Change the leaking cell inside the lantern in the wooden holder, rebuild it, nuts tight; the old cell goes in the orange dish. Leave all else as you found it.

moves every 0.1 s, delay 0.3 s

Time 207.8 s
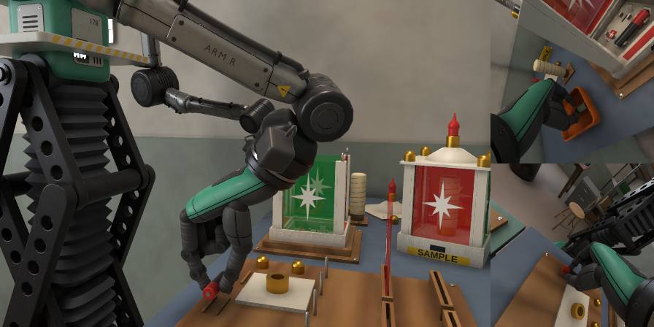C507 R491545352501600509406498533001t515537624i516561626m507545562r490543556l478542551e444458335 L530551461504594535406491533006t513468624i516438625m506455564r490457557l478458552e442484505

R500480500498535502500 L524463501493520505500t501501501m500499506r500500504
R500483501498536502500e475493482 L532468501491528507500r500500502l500500502
R501484501498536502500 L537472502489532508500m500499504r500500502
R501484501499536501500 L539474502489533509500e550478519
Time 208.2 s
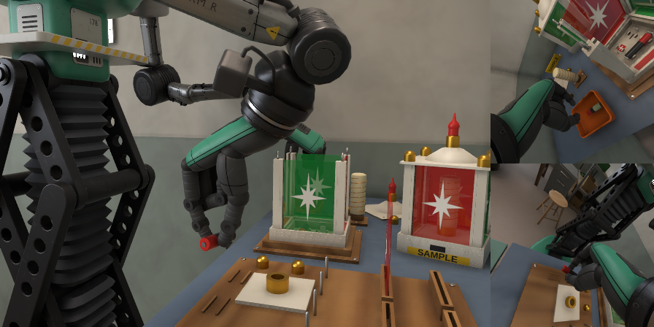C507 R491532352502600506422498562001t515537624i516561626m507545562r490543556l478542551e437455327 L532536461505595532409491539008t514470624i515436625m506457568r490459562l478460556e444482510

R501485501499536501500 L539475502489532509500r500500502l500500501e550479507
R501485502499536501500 L538475501488531508500r500501501e550481497
R503485505499536501500 L532479501490525506500r500501501
R506485508499536500500 L523485501493518504500l501501501
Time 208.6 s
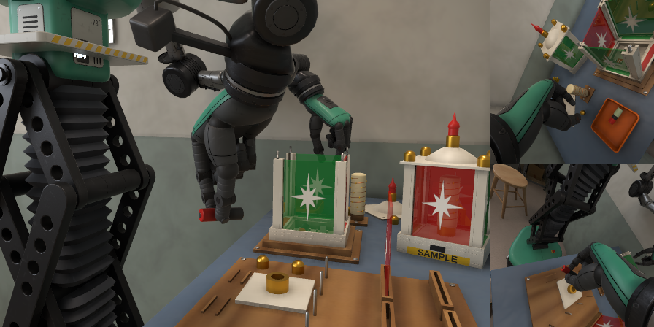C507 R492525352502600502461499592001t515537624i516561626m507545562r490543556l478542551e426452320 L546525461504598518434489574009t515470625i515436625m506456574r490459564l478460558e462475520

R510485514500536499500 L512492501496510502500
R513486519500536497500
R515488523500536496500
R517488526500536495500 L499500500
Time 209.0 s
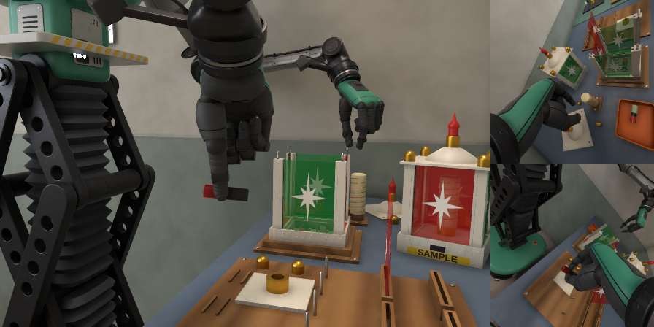C507 R493519354501600499511501599001t515537624i516561626m507545562r490543556l478542551e415448315 L559516460499600504465496593009t515470625i515436625m506456574r490460566l478460559e478468517

R518489528501536494500
R518489528501535494500
R518490528501535494500
R519490527501536494500
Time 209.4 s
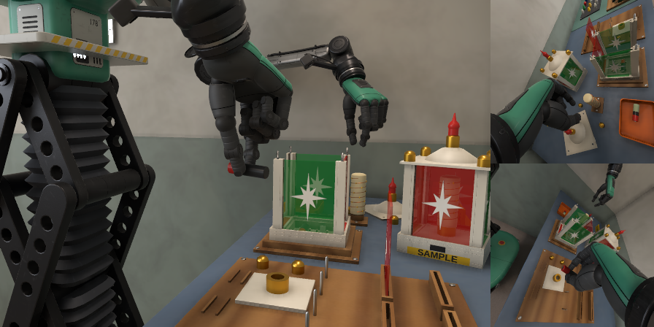C507 R499514362505600497558499582001t515537624i516561626m507545562r490543556l478542551e409446314 L560516460498600502468497595009t515470625i515436625m506456574r490460566l479461560e480468516

R520490527500536494500
R521489527499536494500
R522489529499537494500
R523490531500537494500e529542557
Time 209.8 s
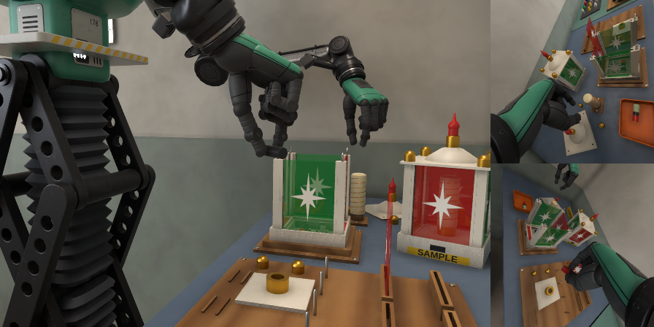C507 R507510373511599495589492544001t515537624i516561626m507545562r490543556l478542551e410454318 L560516460498600503468497595009t515470625i515436625m506456574r490460566l479461560e480468516

R524493537500533495500
R526496542499527496500
R524502546498518498500
R521506545499510499500
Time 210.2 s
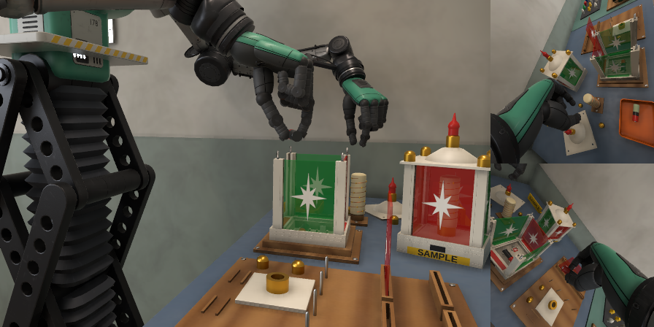C507 R516505384515598489599484496001t515537624i516561626m507545562r490543556l478542551e418472337 L560516460498600503468497595009t515470625i515436625m506456574r490460566l479461560e480468516

R519509543
R518509541e524497534
R515507534
R511505524
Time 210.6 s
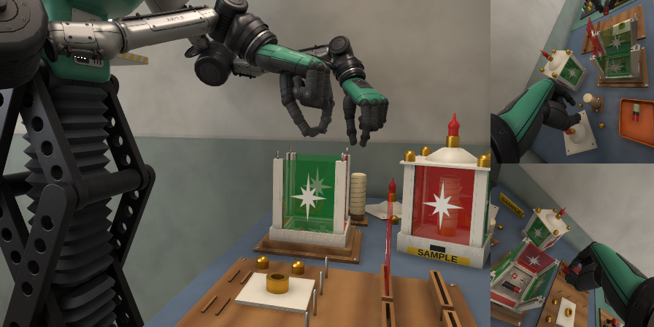C507 R526506401516598484593480469001t515537624i516561626m507545562r490543556l478542551e432480360 L560516460498600503468497595009t515470625i515436625m506456574r490460566l479461560e480468516

R505503512
R501501504
hold
hold
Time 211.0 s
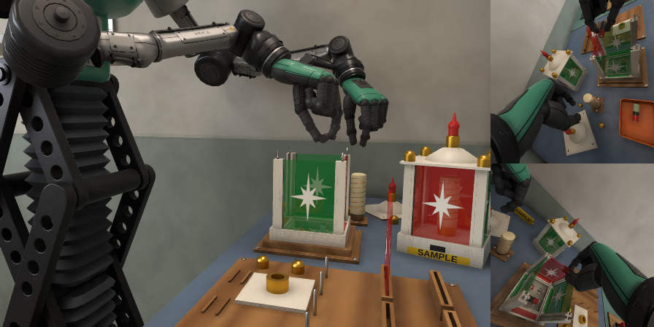C507 R533509415515597484593480468001t515537624i516561626m507545562r490543556l478542551e440478372 L560516460498600503468497595009t515470625i515436625m506456574r490460566l479461560e480468516

hold
hold
Lt500503500i500495501m500500503
Lt500515502i501482503m499500518
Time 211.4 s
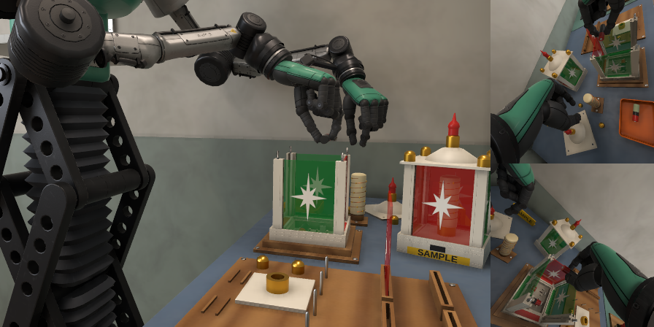C507 R533509416516597484593480469001t515537624i516561626m507545562r490543556l478542551e441478372 L560516460498600503468497595009t515470625i515436625m506456574r490460566l479461560e480468516

Lt500530501i504470502m497475543
Lt500536498i506467498m498453546
Lt500527496i506476495m501442529
Li505488497m502462508
Lm502479500
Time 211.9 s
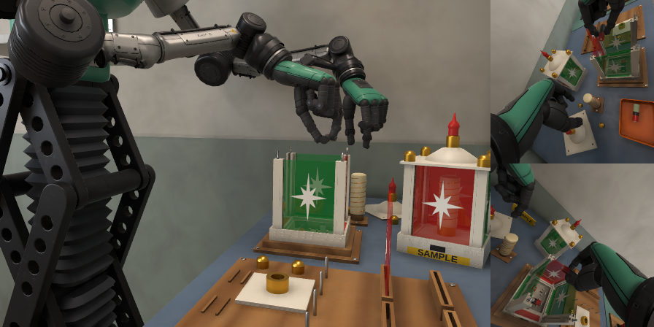C507 R533509416516597484593480469001t515537624i516561626m507545562r490543556l478542551e441478372 L560516460498600503468497595034t515485627i517418628m505454596r490460566l479461560e480468516

hold
hold
R499503499 Lt500489502i500506501m500507500
R498509499500499500500 Lt500484502i500512501m500512500
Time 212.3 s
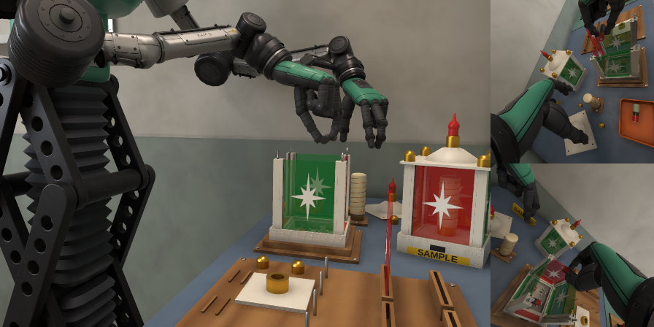C507 R533509416516597484593480469001t515537624i516561626m507545562r490543556l478542551e441478372 L560516460498600503468497595096t515511623i523396625m506397625r490460566l479461560e480468516

R498522499 Lt500484501i500512500m500512500
R498534499500499499500 Lt500489500i500511500m500512500
R499543499 Lt500489500i500511500m500512500
R499548499 Lt500493500i500512500m500512500
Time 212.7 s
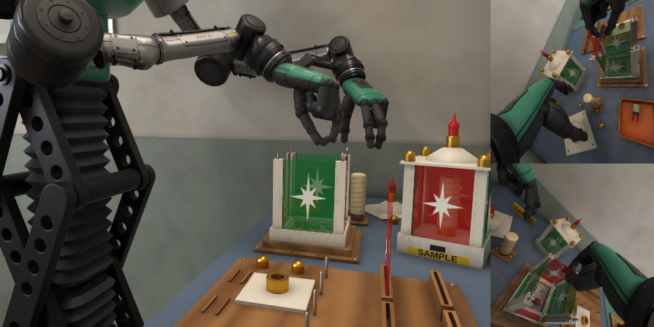C507 R533511415516598484593480469001t515537624i516561626m507545562r490543556l478542551e440479372 L560516460498600503468497595086t515503624i524402626m506401625r490460566l479461560e480468516

R500549500500500500500e499501506 Lt500493500i500510500m500511500
R499547501e501500507 Li500505500m500505500
R500537501 Li500503500m500504500
R499526500 Lt501500500m500501500
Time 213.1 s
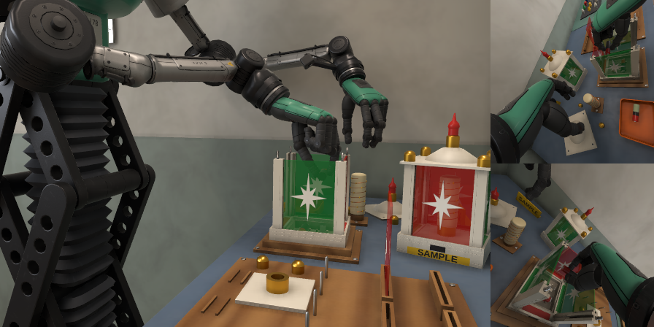C507 R533527415516597484593479470001t515537624i516561626m507545562r490543556l478542551e437480373 L560516460498600503468497595057t515488625i524417626m506416625r490460566l479461560e480468516

R500513500 Lt501495499i500504499m500504499r500500499l500500499
Lt500499500i500501500m500501500r500500501l501500500
Li500499500l500500501
Lr500500501l500500501
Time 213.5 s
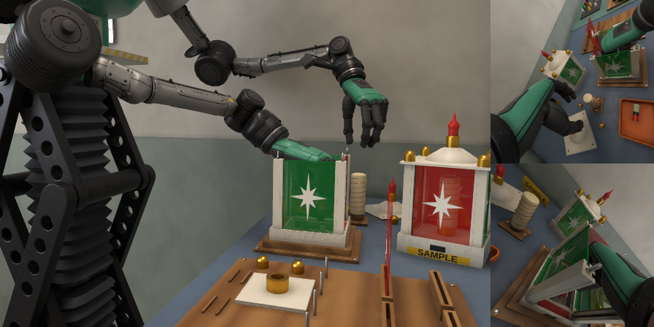C507 R533543415516597484593479470001t515537624i516561626m507545562r490543556l478542551e438480376 L560516460498600503468497595047t515485625i524422625m506422625r490460566l479461560e480468516

R500500499 Li500499500m500499500
R500504499
R500509499
R500510500
R500509500
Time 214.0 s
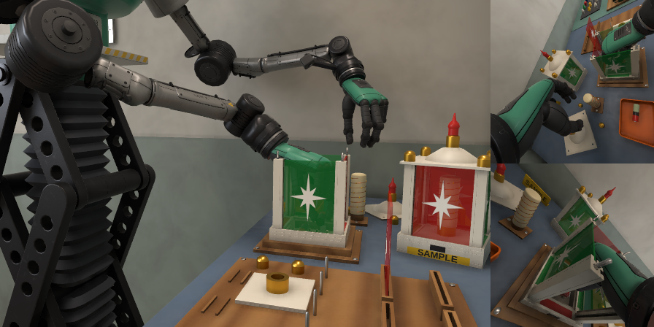C507 R533544415516597484593479470001t515537624i516561626m507545562r490543556l478542551e438480377 L560516460498600503468497595046t515484624i524423625m506423625r490460567l479461560e480468516

R500507501
R500507500e506497499
R500507500e507496497
R500507499t503511496e507497497
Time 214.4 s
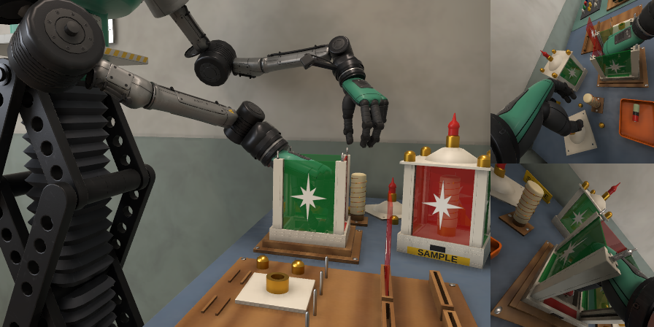C507 R533548415516597484593479470001t515537624i516561626m507545562r490543556l478542551e438480378 L560516460498600503468497595046t515484625i524423625m506423625r490460567l479461560e480468516

R499505499e503498499
R499505498500500501500
hold
R500504498
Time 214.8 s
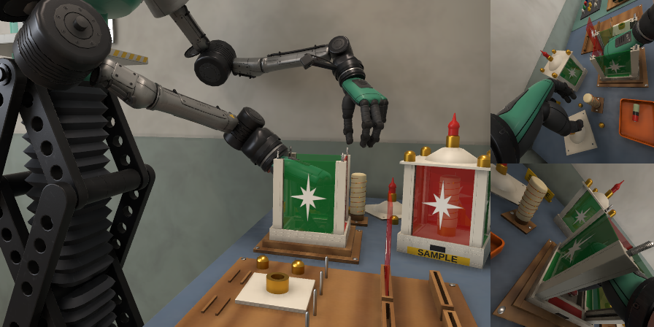C507 R533550415517597484593479470001t515537624i516561625m507545562r490543556l478542551e441479378 L560516460498600503468497595046t515484625i524423625m506423625r490460567l479461560e480468516

Rt502508498i501490497
R499501498t501503499i500497499
R499499498t500499500i500501500
R499497499t500499500i500501500
R499495499t499498500i500501500
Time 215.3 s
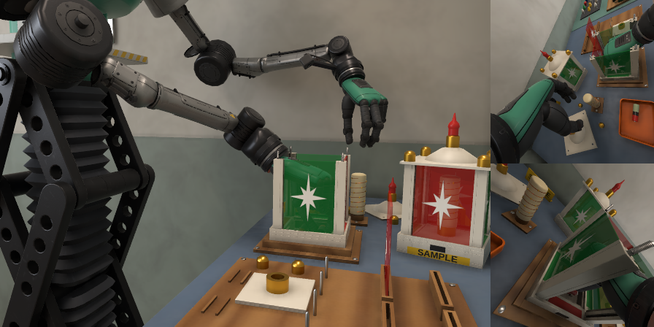C507 R533550415516597484593480470000t515538624i516562626m507545562r490543556l478542551e441478378 L560516460498600503468497595046t515484625i524423625m506423625r490460567l479461560e480468516

R500492500i500501500
R500490500t500501501i500496500m500499512r500497511l501497509
R500490500498501502500t500503501i500494500
R499491499496503503500t500504500i500494499r500498508
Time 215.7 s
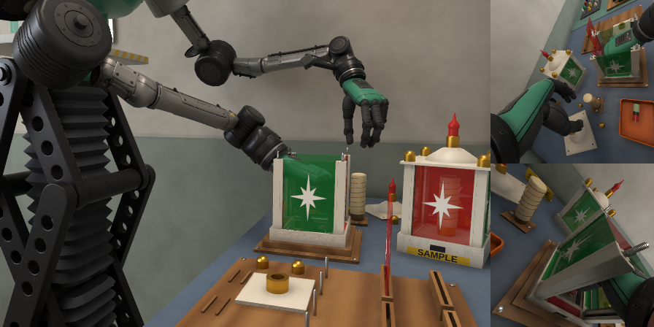C507 R532549415516597484593480470003t515536624i516564626m507545562r490543556l478542551e440479377 L560516460498600503468497595046t515484625i524423625m506423625r490460567l479461560e480468516

R500493500496502502500t500505500i500493500
R500496499498501501500t500505500i501495500
R500498499t500504500i501495500
R500500499t501504499i501495499
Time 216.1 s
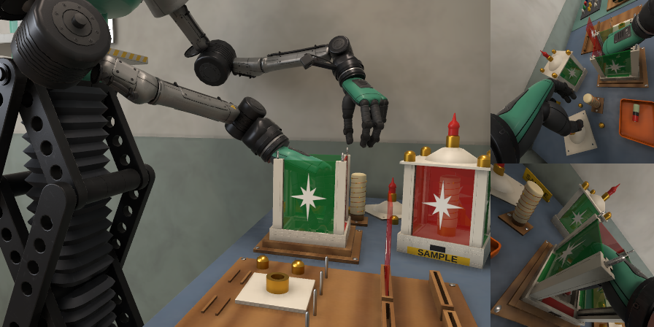C507 R532546415513597481593481469000t515538625i516559626m507544574r490540566l479539559e441479377 L560516460498600503468497595046t515484625i524423625m506423625r490460567l479461560e480468516

R500503500t501510496i502489496m500500498r500501498l500500498
R500506500t502517493i503483493m500500497r500500497e504498499
R499509500t500509497i501491497m500500497r500500497l501501497e506497498
R499510500t500503499i500496499m500500497r500500497l501501497e506497498
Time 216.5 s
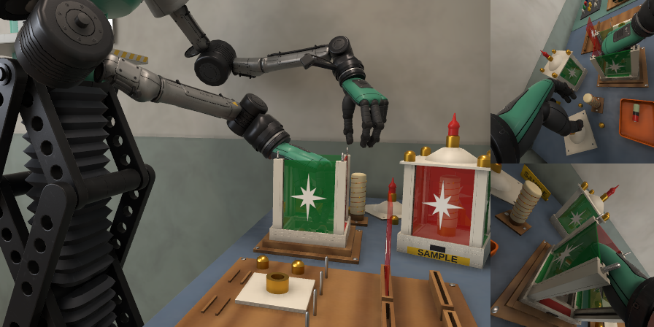C507 R532545414512597480593482468000t515542625i517554626m507544574r490540566l479539559e441478377 L560516460498600503468497595046t515484625i524423625m506423625r490460567l479461560e480468516

R499508500i499497499m500500497r500500497e505497500
R499510499t501507497i501493497m500500497r500501498l500501498e505497500
R499511499l500500499e505497501
R499513499t501508498e504498502
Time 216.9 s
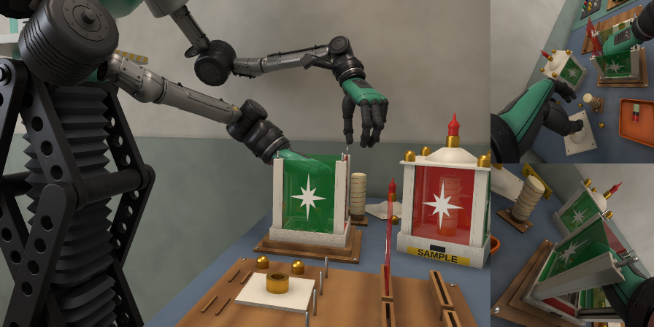C507 R532547415513597480593481468000t515543624i517553626m507544571r490540562l479540556e443477377 L560516460498600503468497595046t515484625i524423625m506423625r490460567l479461560e480468516

R497515499l500500501e503498502
R496516499e503498501
R497516499m500500501e503498501
Re503498502
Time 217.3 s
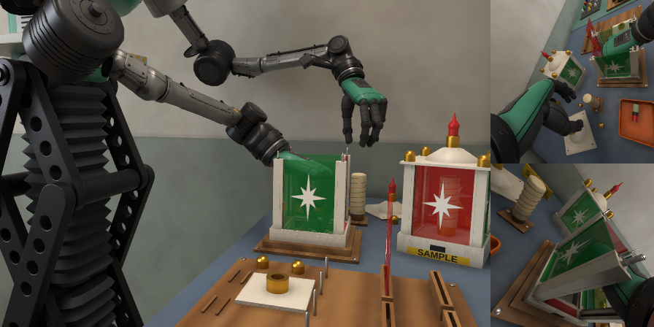C507 R533548415514597479593480468000t514543624i517554625m507544568r490541560l479540554e445476377 L559515460499600503468497595046t515484625i524423625m506423625r490460567l479461560e480468516

R498516498
R498516498
hold
hold
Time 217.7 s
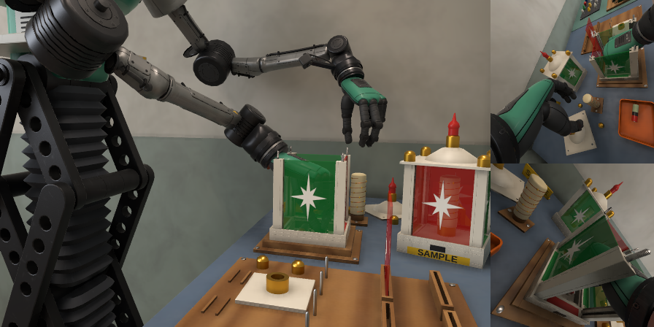C507 R532549415515597479593479468000t513544624i516555626m507544569r490541561l478541555e447475376 L559515460499600503468497595046t515484625i524423625m506423625r490460567l479461560e480468516

R498514498t502504498i501492497r500500501l501499500
R498511498t502498500i500497499m500500502r500500502l500500501e503498499
R498506498t502491501i500503500r500498503l500500502e505497496
R498501498t501489501i499505500m500500502r500498503l500500503e504496494
R498496499t501490500i499506500m500500502r500499503l500500502e502498493
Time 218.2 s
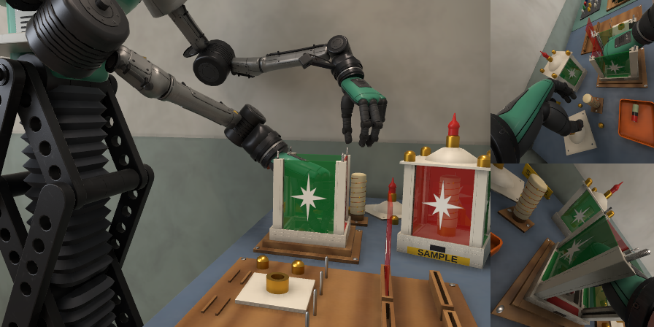C507 R532549415514597479593480468000t513544624i516555626m507544569r490541561l479540555e447475376 L559515460499600503468497595046t515484625i524423625m506423625r490460567l479461560e480468516

R499489499t500495500m500500502
R499477500t500499500m499500502r500501501l500499501
R500466500i500501500r500501501
R500457499i500499500m500500501
